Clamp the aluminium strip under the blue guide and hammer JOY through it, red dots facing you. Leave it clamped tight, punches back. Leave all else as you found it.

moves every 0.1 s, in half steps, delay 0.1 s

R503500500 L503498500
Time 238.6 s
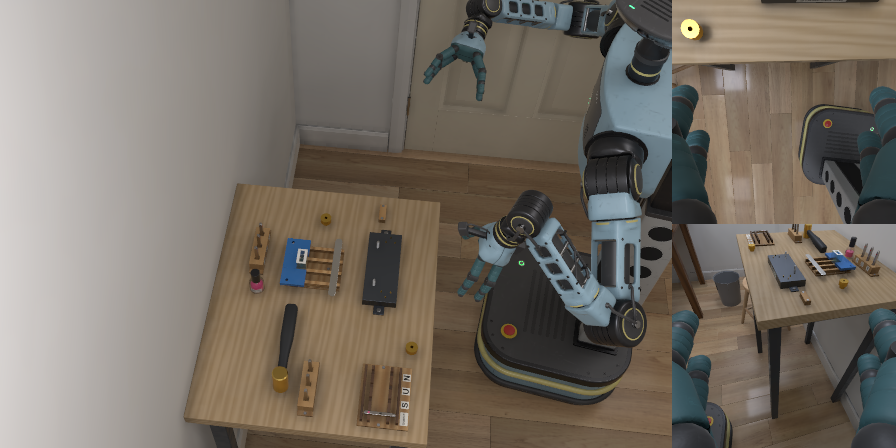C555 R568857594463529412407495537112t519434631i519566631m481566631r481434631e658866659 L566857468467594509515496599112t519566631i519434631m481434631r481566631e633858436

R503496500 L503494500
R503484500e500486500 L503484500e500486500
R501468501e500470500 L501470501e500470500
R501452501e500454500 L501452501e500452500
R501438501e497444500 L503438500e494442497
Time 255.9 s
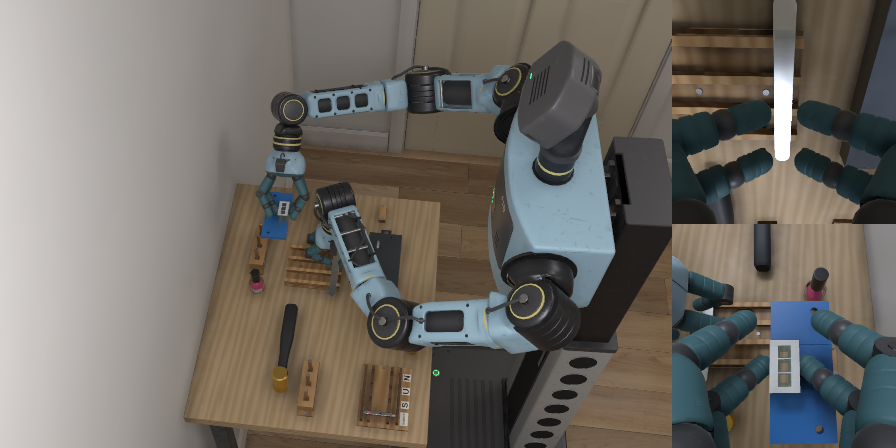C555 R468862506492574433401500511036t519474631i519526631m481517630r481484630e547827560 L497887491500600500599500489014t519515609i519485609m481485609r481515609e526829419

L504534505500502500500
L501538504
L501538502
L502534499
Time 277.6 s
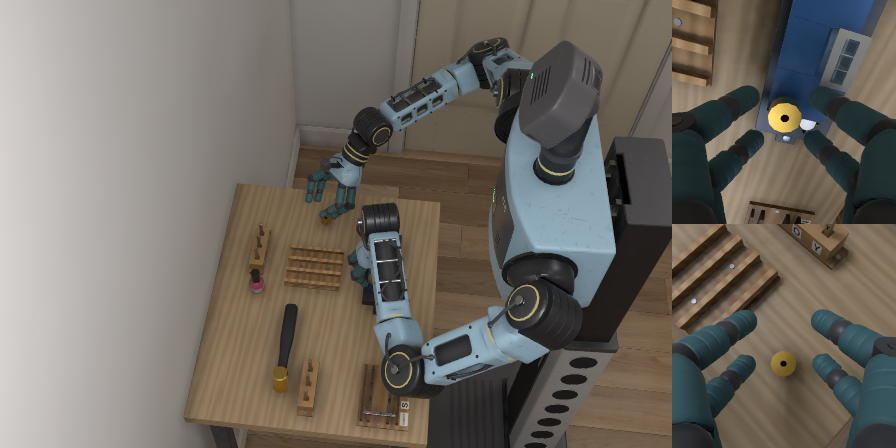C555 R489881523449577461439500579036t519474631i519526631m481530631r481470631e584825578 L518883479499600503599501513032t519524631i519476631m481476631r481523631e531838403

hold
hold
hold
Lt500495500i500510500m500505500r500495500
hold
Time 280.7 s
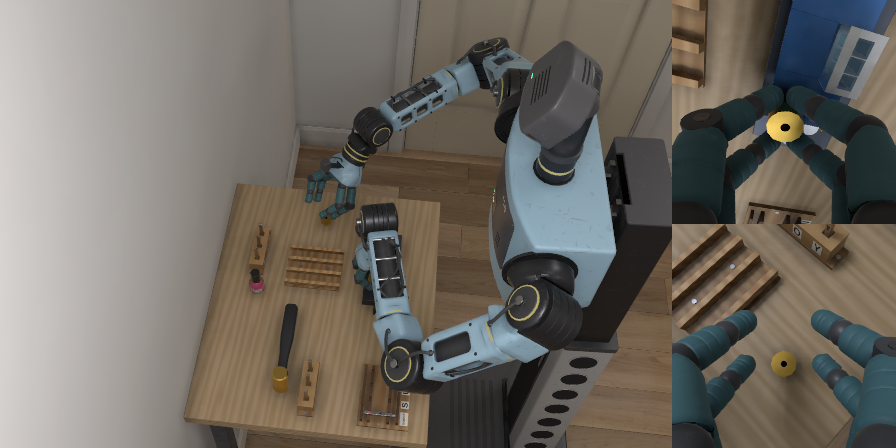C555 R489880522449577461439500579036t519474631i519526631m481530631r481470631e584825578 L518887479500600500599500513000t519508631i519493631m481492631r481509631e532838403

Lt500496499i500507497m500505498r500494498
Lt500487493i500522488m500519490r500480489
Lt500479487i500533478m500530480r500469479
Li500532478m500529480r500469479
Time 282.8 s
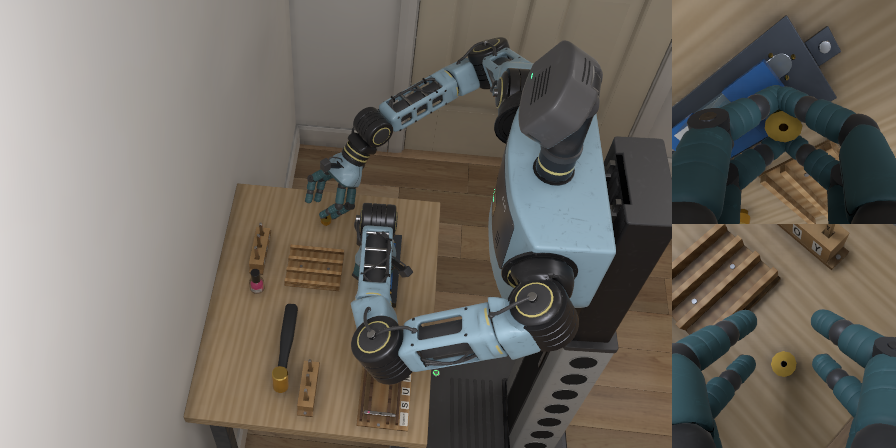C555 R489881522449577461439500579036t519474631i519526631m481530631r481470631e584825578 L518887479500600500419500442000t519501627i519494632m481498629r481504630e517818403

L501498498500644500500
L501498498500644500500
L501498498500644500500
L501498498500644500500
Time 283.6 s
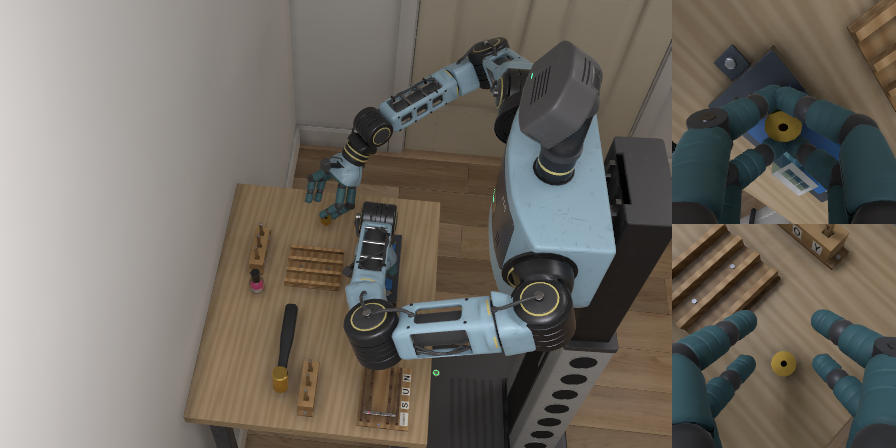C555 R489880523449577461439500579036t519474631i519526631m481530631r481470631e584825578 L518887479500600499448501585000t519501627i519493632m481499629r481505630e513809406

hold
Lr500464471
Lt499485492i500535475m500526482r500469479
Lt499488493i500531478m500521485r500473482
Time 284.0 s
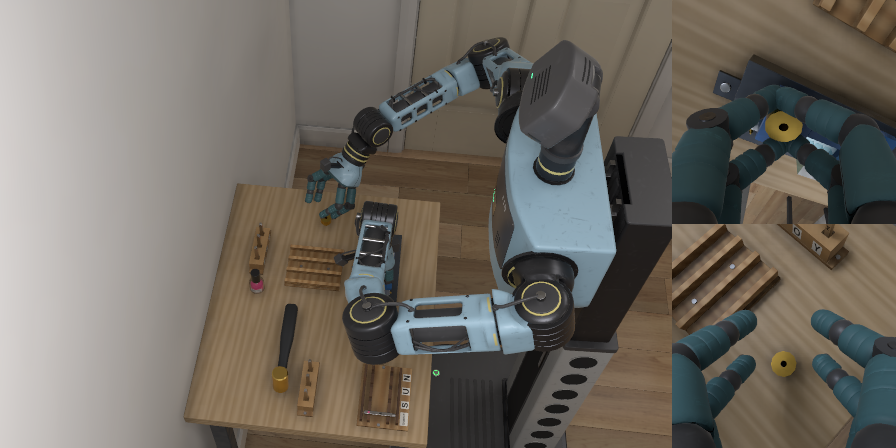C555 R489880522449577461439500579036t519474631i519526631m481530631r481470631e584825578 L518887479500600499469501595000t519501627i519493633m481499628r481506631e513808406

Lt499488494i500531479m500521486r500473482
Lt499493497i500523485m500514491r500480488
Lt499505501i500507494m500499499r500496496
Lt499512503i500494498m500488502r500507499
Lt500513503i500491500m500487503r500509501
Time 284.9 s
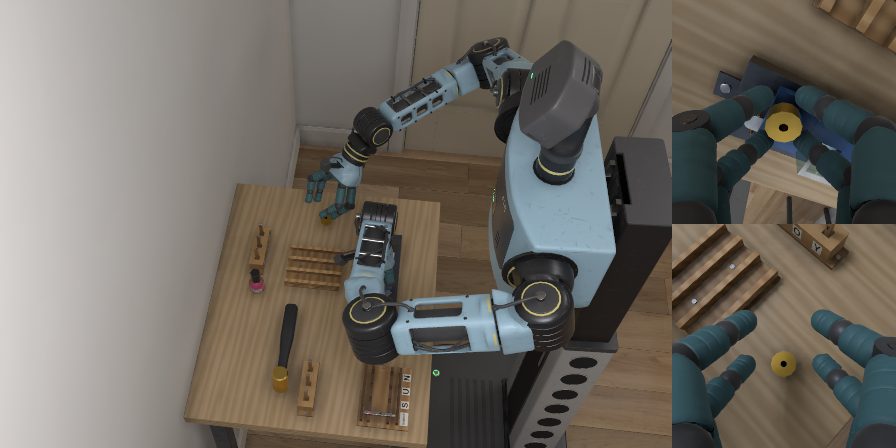C555 R489880522449577461439500579036t519474631i519526631m481530631r481470631e584825578 L518887479500600499469501595014t519515631i519485631m481483631r481515631e513808406

L501498498500454500500
L501498498500408500500i500501500
L501500498500374500500
L501500498500360500500
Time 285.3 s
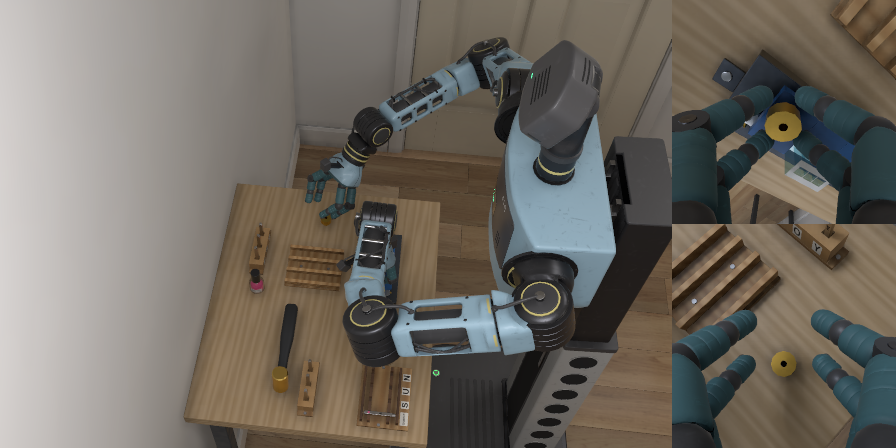C555 R489881522449577461439500579036t519474631i519526631m481530631r481470631e584825578 L518887478500600499434501575013t519515631i519485631m481485631r481515631e514810405

L502500499501356502500
L503500497500354500500
L504500499500354500500e511526493
L501500498500354500500
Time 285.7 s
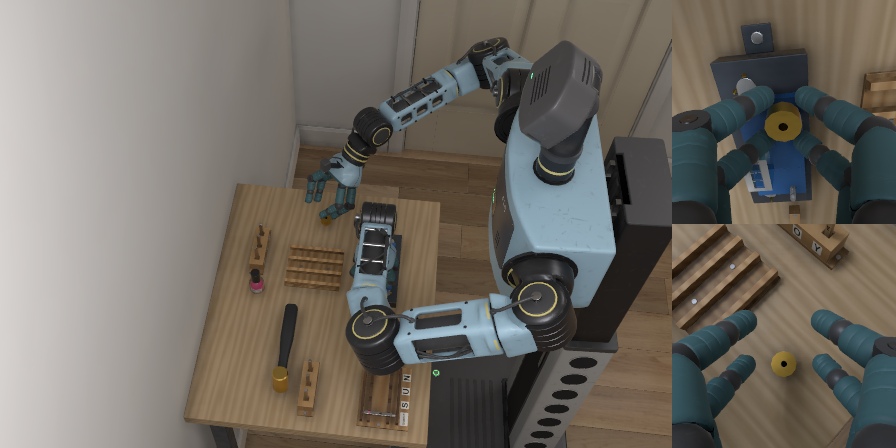C555 R489880522449577461439500579036t519474631i519526631m481530631r481470631e584825578 L518887478501600500400501502013t519515631i519486631m481485631r481515631e515815404

L501500498500354500500
L501498498500354500500
L501498498500354500500
L501498498500354500500
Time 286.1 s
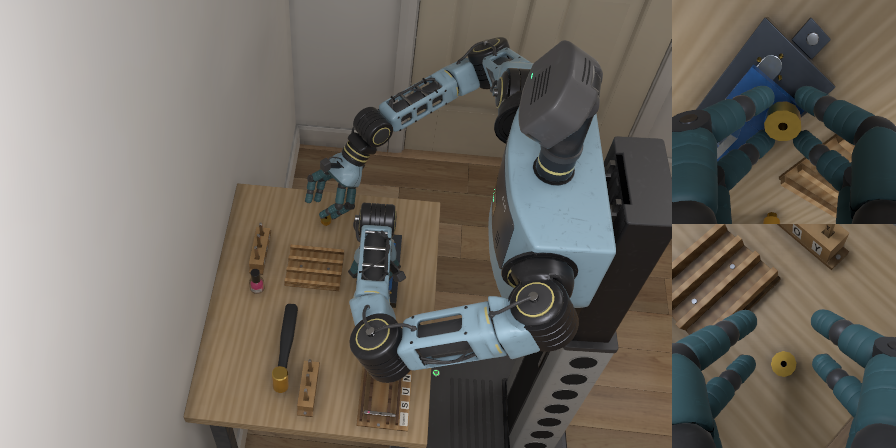C555 R489880522449577461439500579036t519474631i519526631m481530631r481470631e584825578 L518887479501600500431501427013t519515631i519486631m481485631r481515631e518820403

L501500498500354500500
L502500499500356500500e518532499
L504500499500356500500
L501500498499354502500
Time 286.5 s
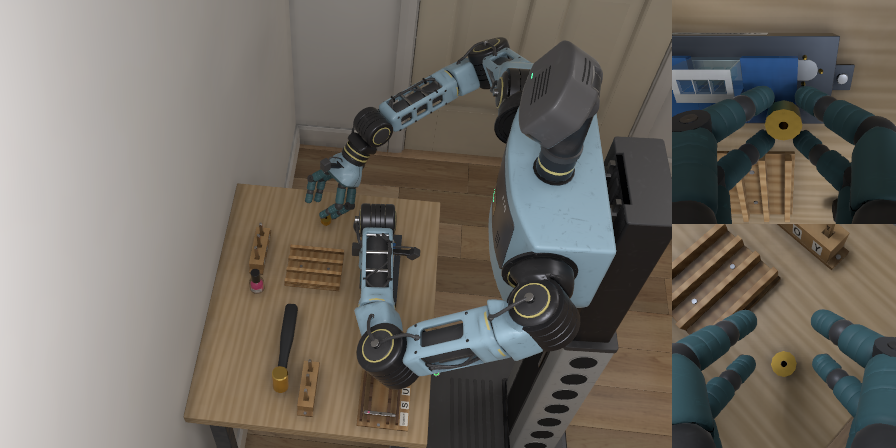C555 R489881522449577461439500579036t519474631i519526631m481530631r481470631e584825578 L518887479501600501518500402013t519515631i519486631m481485631r481515631e521826402

L501500498499354502500
L501500498500354500500
L503498497500354500500
L503498497500354500500e530534504
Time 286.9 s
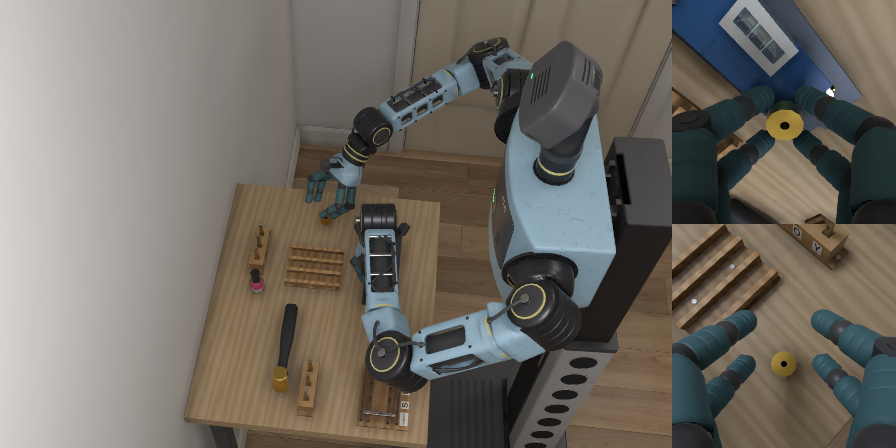C555 R489880522449577461439500579036t519474631i519526631m481530631r481470631e584825578 L518887478500600500579500439013t519515631i519486631m481485631r481515631e526832402

L504500499501354502500
L502500499501356502500
L502500499501356502500
L501498498500354500500
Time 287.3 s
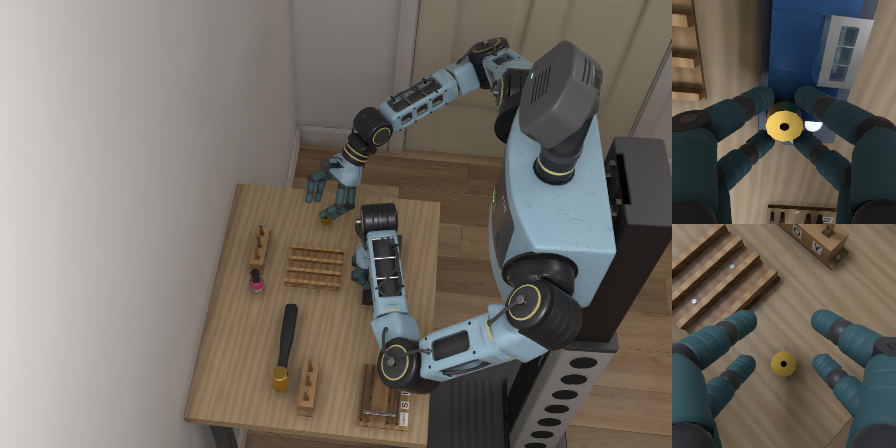C555 R489880522449577461439500579036t519474631i519526631m481530631r481470631e584825578 L518887479500600500598500518013t519515631i519486631m481485631r481515631e532838403

L501500498500354500500e542536516
L501500498498354501500
L501500498499354502500
L501500498499362502500
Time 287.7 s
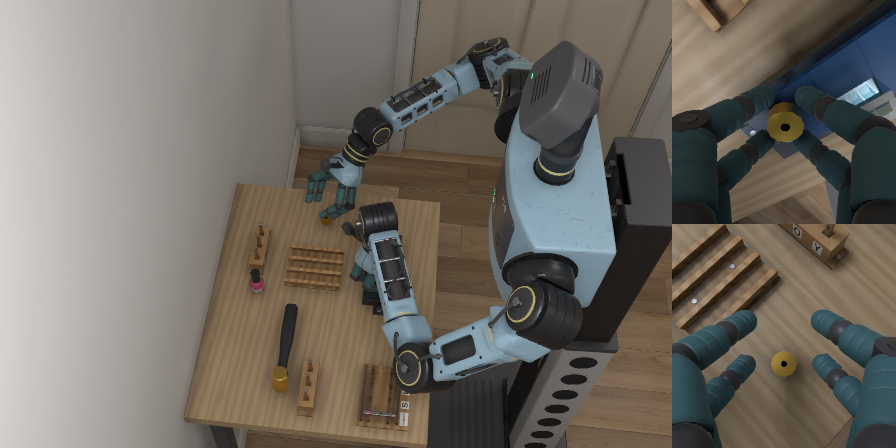C555 R489880522449577461439500579036t519474631i519526631m481530631r481470631e584825578 L518887479500600500553500585013t519515631i519486631m481485631r481515631e539844406

L503500497501402502500e533520516
L504500499500446500500
hold
hold
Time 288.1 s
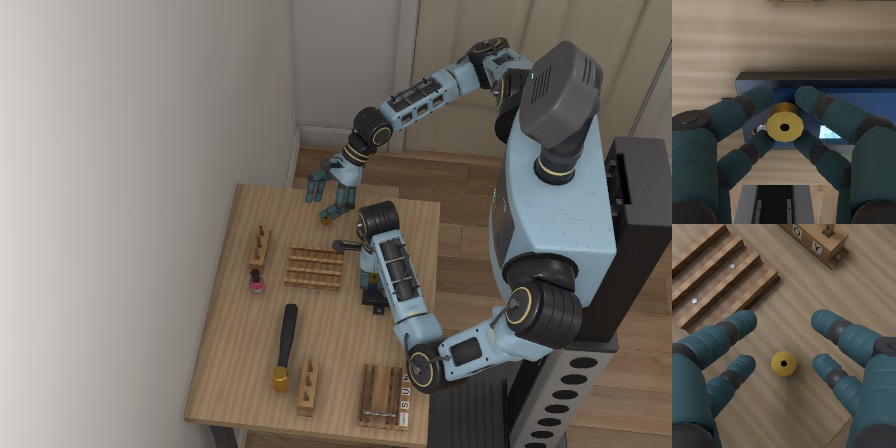C555 R489880522449577461439500579036t519474631i519526631m481530631r481470631e584825578 L518887479500600500511500599013t519515631i519486631m481485631r481515631e544847408

L501498498
hold
Lt500496500i500504500m500505500r500496500
hold
Lt500496500i500504500m500505500r500496500
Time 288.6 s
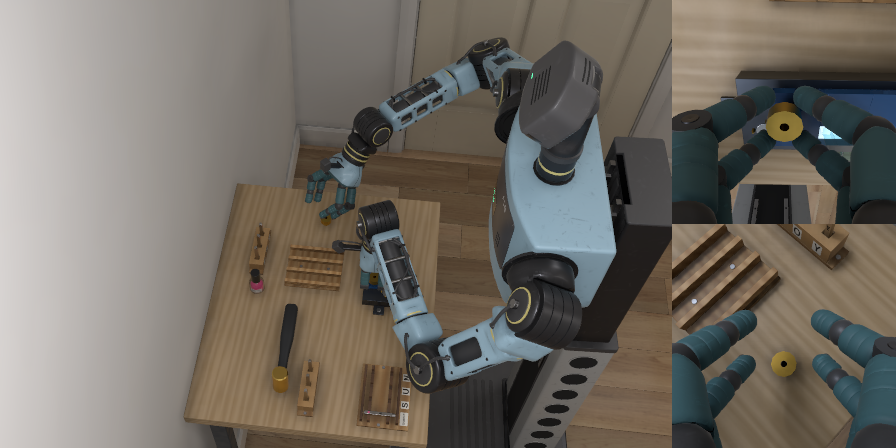C555 R489880522449577461439500579036t519474631i519526631m481530631r481470631e584825578 L518887478500600500511500599008t519512631i519488631m481488631r481513631e544847408

Lt500496500i500504500m500505500r500496500
Lt500496500i500504500m500505500r500496500
Lt500496500i500504500m500505500r500496500
Lt500496500i500504500r500495500
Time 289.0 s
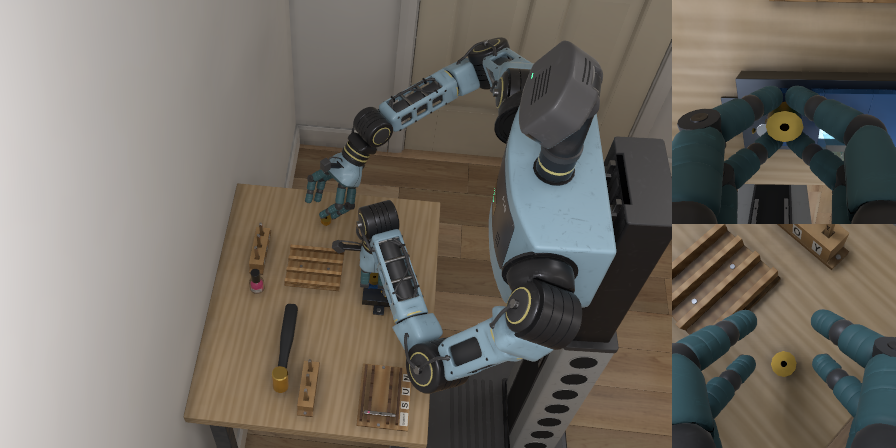C555 R489880522449577461439500579036t519474631i519526631m481530631r481470631e584825578 L518887478500600500512500599000t519508631i519492631m481493631r481509631e544847408

Li500504500r500495500
Lt500491496i500513494m500514493r500487494
Lt500482490i500526484m500528483r500474484
Lt500476485i500535474m500536473r500465474
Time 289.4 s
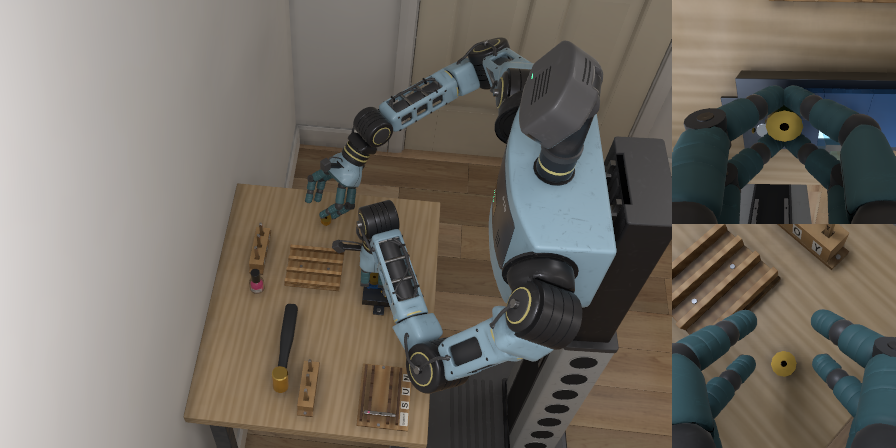C555 R489880522449577461439500579036t519474631i519526631m481530631r481470631e584825578 L518887478500600500512500599000t519505631i519494631m481497630r481504630e544847408

Lt500475483i500536472m500535472r500466473
Lt500479487i500531477m500532476r500469477
L499498498t500483491i500526483m500527482r500474483
L499498498501526502500t499483490
L499498498501570502500
L499498498500612500500t499481488i500530478m500530478r500471479
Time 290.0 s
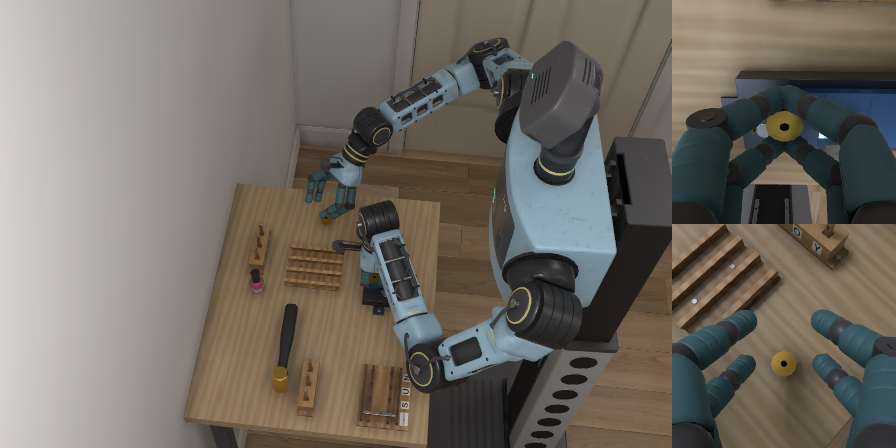C555 R489880522449577461439500579036t519474631i519526631m481530631r481470631e584825578 L518887478500600500518500598000t519503629i519496630m481497630r481504630e543846408

L499498498500634500500t500479486i500533474m500533474r500468475e449466479
L499498498500644500500t500477484i500536470m500535470r500465471
L499498496500646500500
L501498498500648500500t499478485
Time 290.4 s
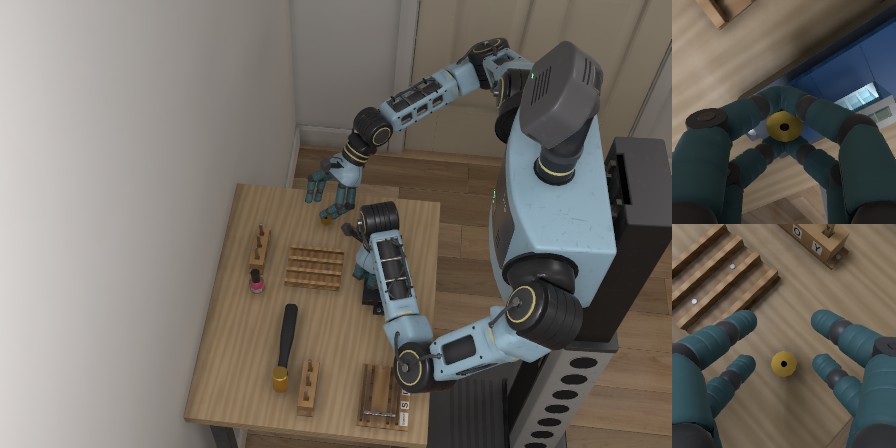C555 R489880522449577461439500579036t519474631i519526631m481530631r481470631e584825578 L518887479499600500580501560000t519502629i519495631m481498630r481505630e535841404

L501498498499648498500
L501498498501648498500e458458489
L501498496501646498500m500535471
L501498496502646499500
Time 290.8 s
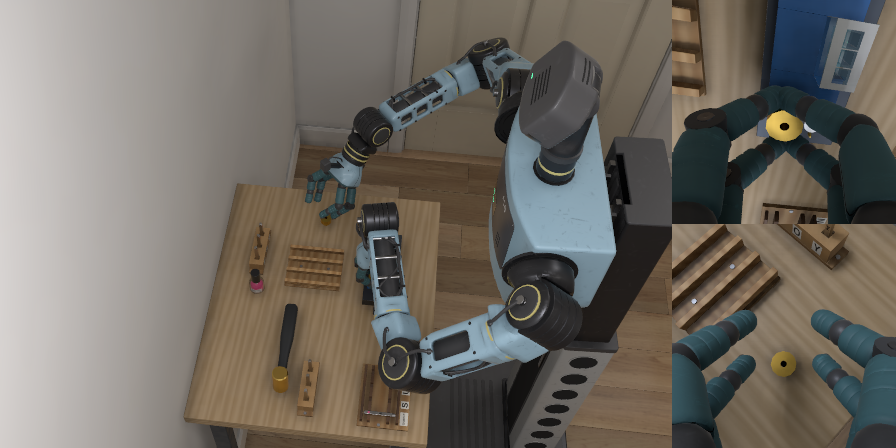C555 R489881522449577461439500579036t519474631i519526631m481530631r481470631e584825578 L518887479500600500598500481000t519502629i519494631m481498630r481505631e528835402

L501498498500646500500
L499498498500646500500t499480487
L499498498500646500500
L499498498500646500500e469456502
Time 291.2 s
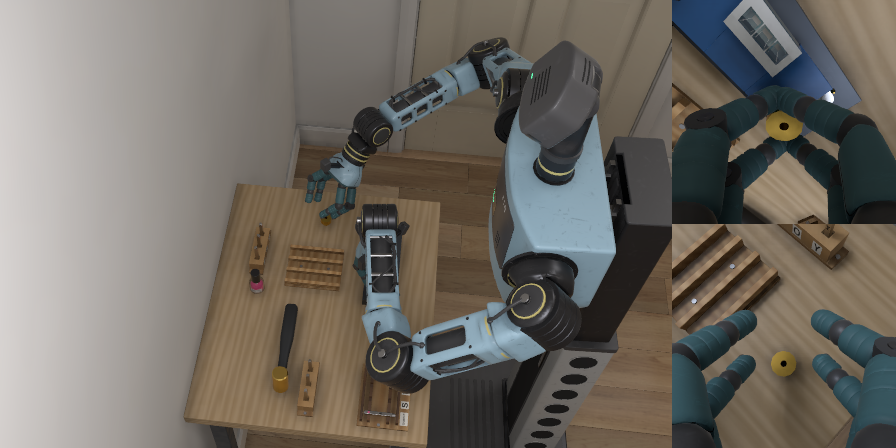C555 R489880522449577461439500579036t519474631i519526631m481530631r481470631e584825578 L518887479500600500552501415000t519500628i519493632m481498630r481506631e523829402

L499498496500648500500
L499498496500648500500
L499498496499646498500m500534471
L499498498500646500500
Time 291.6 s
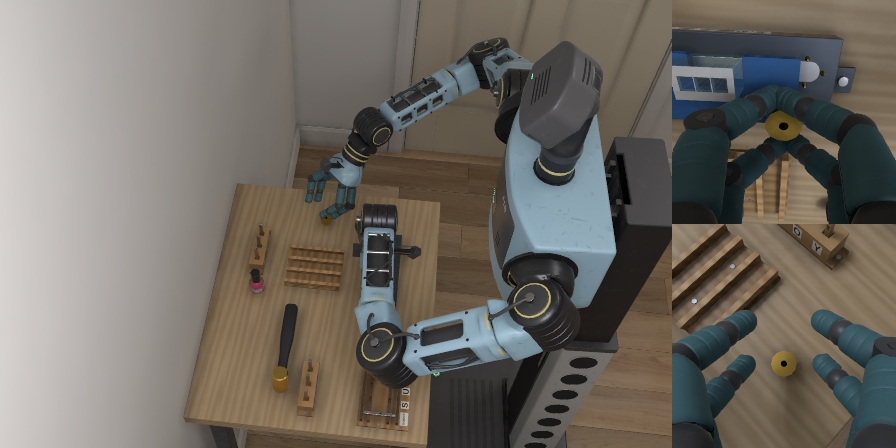C555 R489880523449577461439500579036t519474631i519526631m481530631r481470631e584825578 L518887479500600501471501404000t519500628i519492632m481499630r481506631e519822402

L501498498500646500500
L501498498500646500500
L501498498500646500500
L501498498500646500500
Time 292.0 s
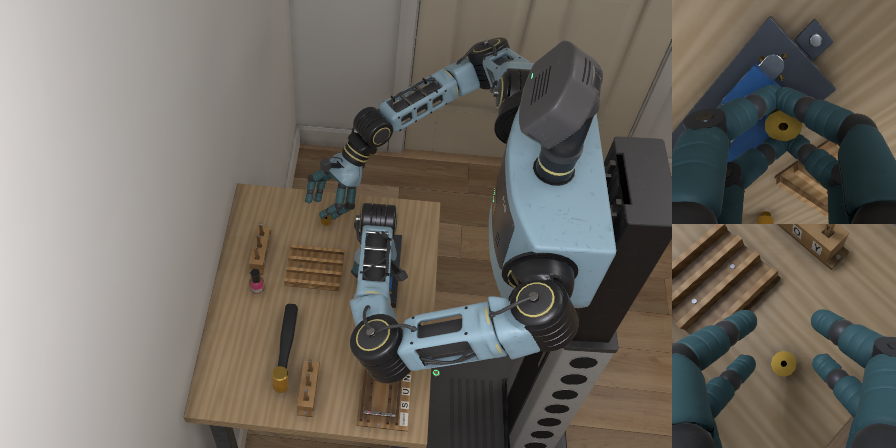C555 R489880522449577461439500579036t519474631i519526631m481530631r481470631e584825578 L518887479501600500410501457000t519500628i519492632m481499630r481506631e516817403

L501498498500646500500t500480487e484462511
L501498496500646500500
L499498496500646500500
L501498496500646500500
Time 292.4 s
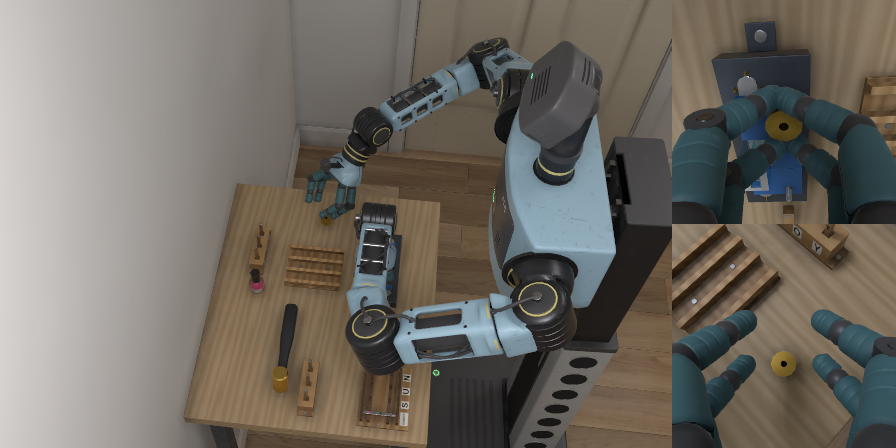C555 R489880522449577461439500579036t519474631i519526631m481530631r481470631e584825578 L518887479501600500408501538000t519500628i519492632m481499630r481506631e514811405

L499498496500646500500
L501498496500622500500m500533472
L499498496501578502500
hold
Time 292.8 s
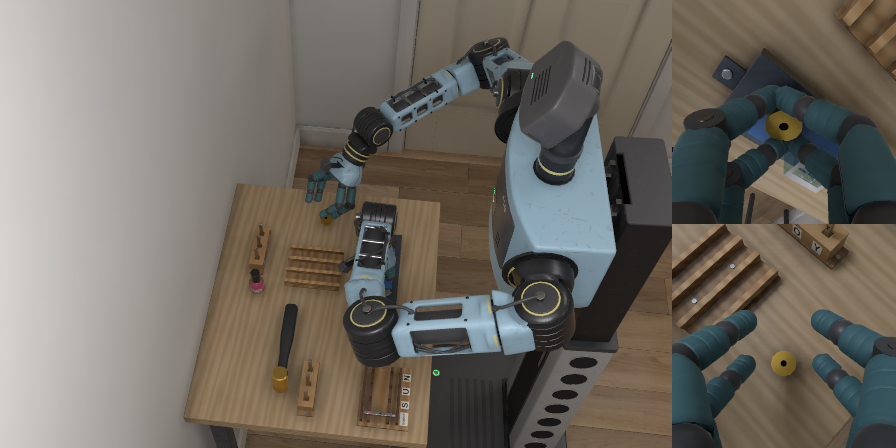C555 R489880523449577461439500579036t519474631i519526631m481530631r481470631e584825578 L518887478500600499461501592000t519500628i519492632m481500629r481507631e513808406

hold
hold
Lr500462469
Lt499481487m500531474r500462470
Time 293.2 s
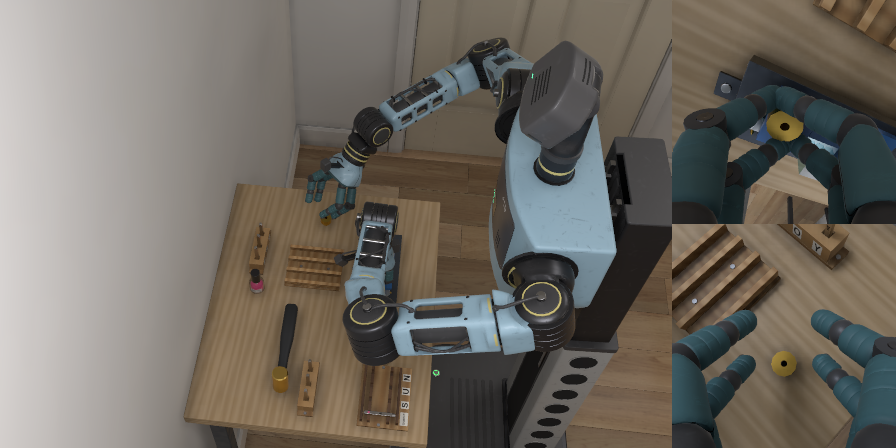C555 R489880523449577461439500579036t519474631i519526631m481530631r481470631e584825578 L518887478500600500469500595000t519500628i519492632m481501629r481508632e513808406

Lt499488492i500531478m500522483r500470479
Lt499502500i500511493m500502497r500489493
Lt500513504i500495499m500487502r500504499
L499496498t500513503i500493499m500485502r500507499
Lm500486503r500509501
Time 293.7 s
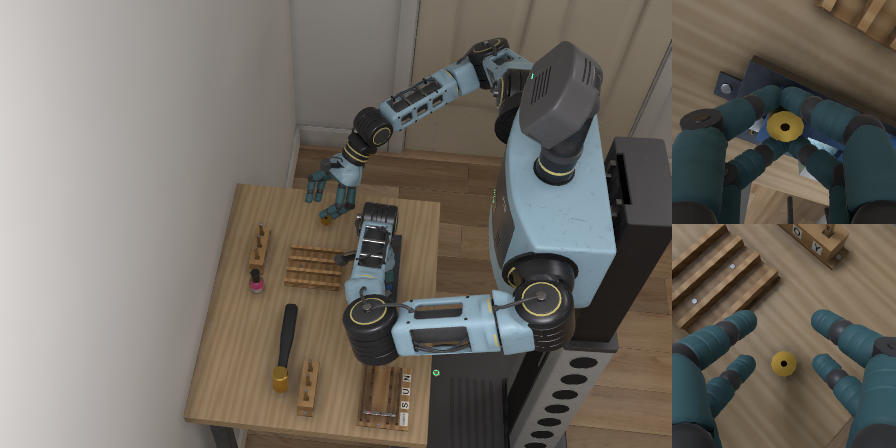C555 R489880522449577461439500579036t519474631i519526631m481530631r481470631e584825578 L518887478500600500469500595005t519511630i519490631m481493629r481509630e513808406

Lm500489502r500508501
Lm500495501r500503500
L504500499500492500500m500499500r500501500
L504500499500454500500m500501500r500499500
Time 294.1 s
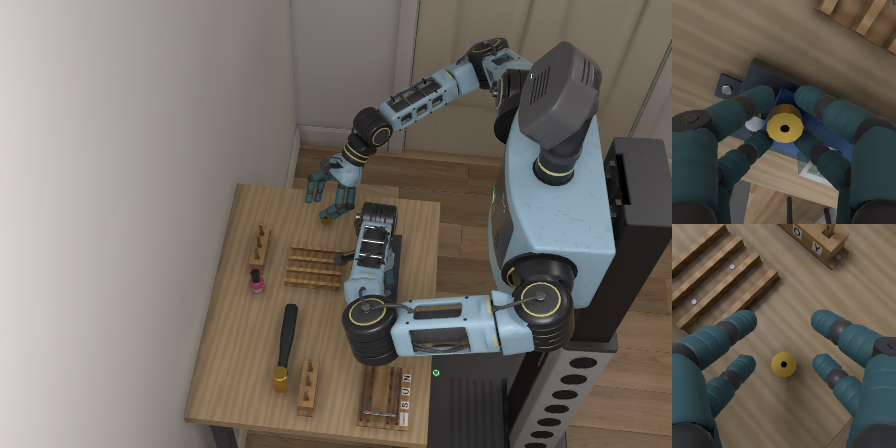C555 R489881522449577461439500579036t519474631i519526631m481530631r481470631e584825578 L518887478500600499467500594013t519515631i519485631m481484631r481516631e513808406

L502500499500408500500
L501498498500374500500e507520494
L501500498500358500500m500501500
L501498498500356500500
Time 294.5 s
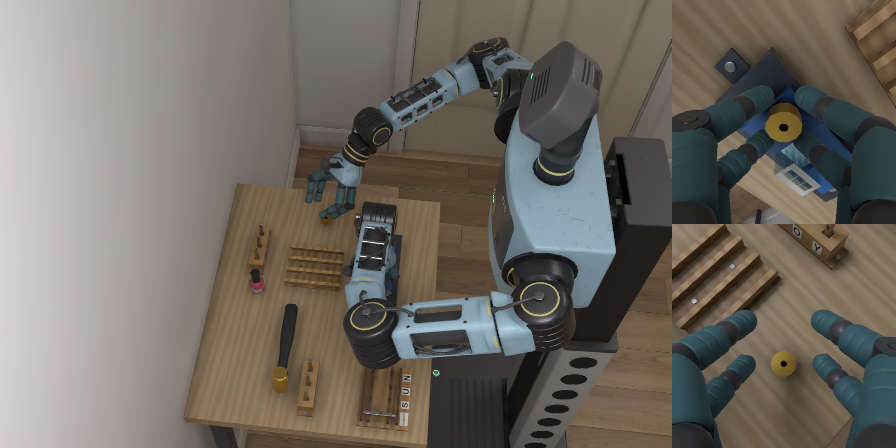C555 R489880522449577461439500579036t519474631i519526631m481530631r481470631e584825578 L518887478500600499420500560013t519515631i519485631m481485631r481515631e514811405

L501500498500354500500
L501498498500354500500
L501500498500354500500e511526493
L501500498500354500500
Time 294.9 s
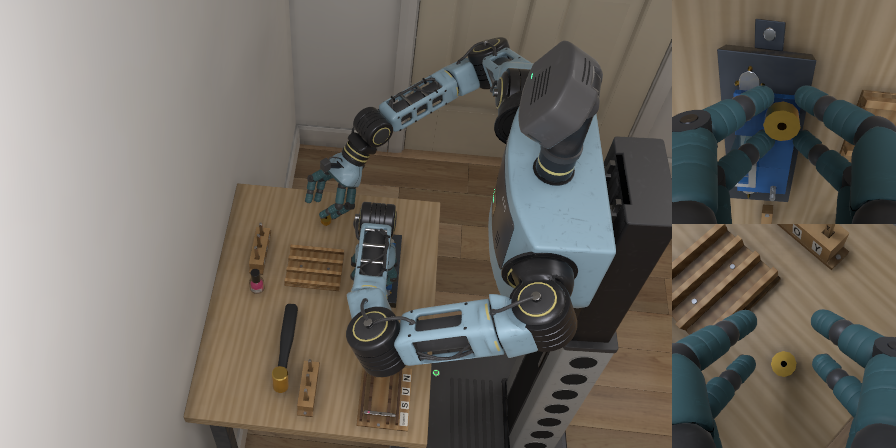C555 R489881522449577461439500579036t519474631i519526631m481530631r481470631e584825578 L518887478501600500402501481013t519515631i519485631m481485631r481515631e516816403

L501500498501354502500
L501500498500354500500
L503500497500354500500
L502498499500354500500
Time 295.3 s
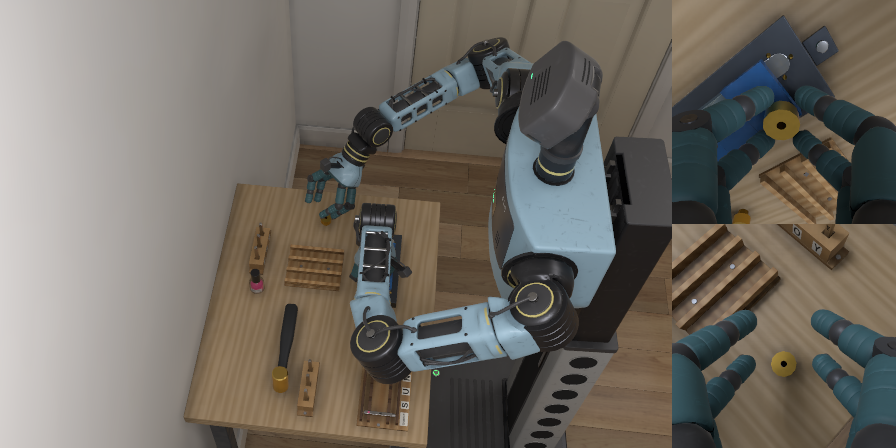C555 R489880522449577461439500579036t519474631i519526631m481530631r481470631e584825578 L518887478501600500457500410013t519515631i519485631m481485631r481515631e518821402

L502498499500354500500
L501498498501354502500e520532499
L501500498501356502500
L501500498501356502500
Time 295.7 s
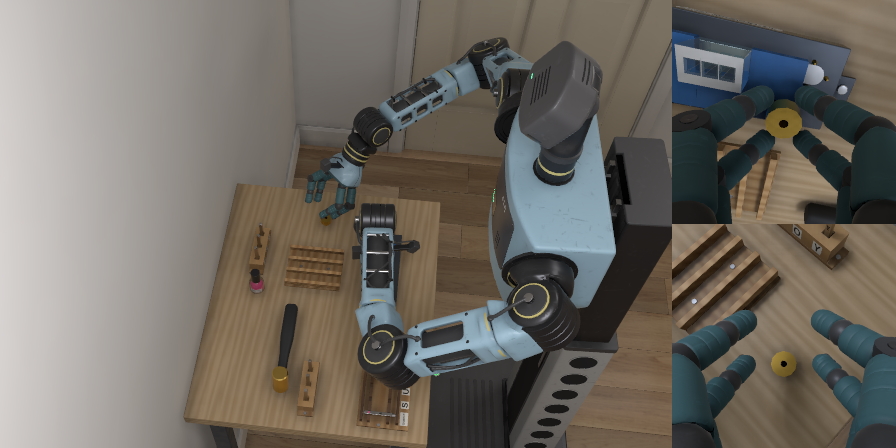C555 R489880522449577461439500579036t519474631i519526631m481530631r481470631e584825578 L518886478500600500529500404013t519515631i519485631m481485631r481515631e522827402

L503500497500354500500
L503500497500354500500
L503500497500354500500e528536505
L502500499500354500500
